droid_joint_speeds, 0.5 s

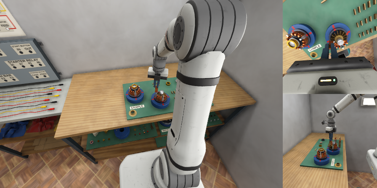R joints 6 16 113 0 51 14, 514 -48 164, 0 0 -100, -35 -94 0, 6. Torso joints 451. Base. Camera 2 137 680, 66 -11 -74, -17 -99 0

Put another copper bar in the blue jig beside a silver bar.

[0.00, 0.03, 0.02, 0.00, -0.04, 0.03, 1.00, 0.000, 0.000, 0.000, 0.000]
